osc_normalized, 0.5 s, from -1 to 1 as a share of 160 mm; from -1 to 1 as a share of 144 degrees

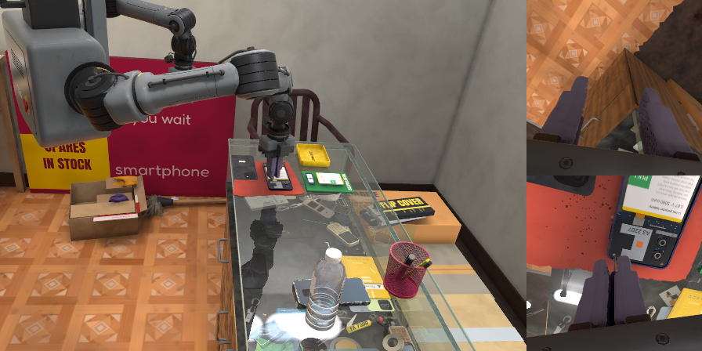R 515 -275 1019, 0 0 -100, 100 -6 0, 9. L 472 251 1061, 0 0 -100, 100 0 0, 50. Base. Camera -260 -1246 1723, 52 69 -50, 82 -56 9

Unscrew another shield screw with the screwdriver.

[0.002, -0.004, 0.042, 0.001, -0.001, -0.263, 1.00, 0.000, 0.000, 0.000, 0.000, 0.000, 0.000, -0.07, 0.000, 0.000, 0.000]
